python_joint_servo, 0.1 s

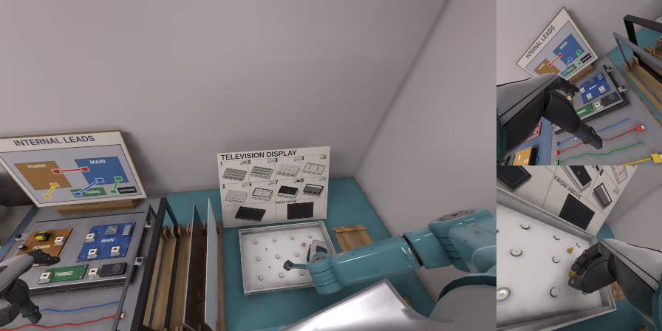R joints 26 52 -92 104 -3 -78 134, 272 -321 27, 0 0 -100, 69 -72 0, 14, tips 15 32 124, 24 61 125, 6 61 125. L joints -10 43 4 127 32 -74 23, 375 347 246, 0 0 -100, -100 0 0, 96, tips 15 12 123, 21 -106 124, 4 -106 125. Torso joints 511. Base. Head -20 45. Camera 96 -28 751, 67 -25 -70, -35 -94 0
right.servo_j([0.459, 0.902, -1.607, 1.814, -0.057, -1.360, 2.333])
right.gripper.move(0.014)
right.move_thumb(0.015, 0.032, 0.124)
right.move_index(0.024, 0.061, 0.125)
right.move_middle(0.006, 0.061, 0.125)
left.servo_j([-0.174, 0.754, 0.074, 2.218, 0.559, -1.295, 0.395])
left.gripper.move(0.096)
left.move_thumb(0.015, 0.012, 0.123)
left.move_index(0.021, -0.106, 0.124)
left.move_middle(0.004, -0.106, 0.125)
torso.move(0.511)
base.move(0.000, 0.000, 0.000)
head.move(-0.352, 0.781)

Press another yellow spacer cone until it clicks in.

right.servo_j([0.498, 0.932, -1.625, 1.858, -0.030, -1.373, 2.325])
right.move_thumb(0.015, 0.033, 0.124)
